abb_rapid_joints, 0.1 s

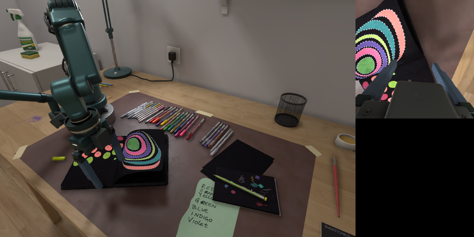R joints 28 33 97 11 48 -44, 271 -149 37, 10 11 -99, 16 -98 -9, 80. Camera 626 -341 434, -48 68 -56, 82 57 -2
MoveAbsJ [27.6,33.3,97.5,11.1,47.6,-43.7], vmax, fine, tool0;
g_MoveTo 79.6;

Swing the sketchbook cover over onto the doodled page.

MoveAbsJ [27.4,35.4,98.1,11.6,45.2,-43.8], vmax, fine, tool0;
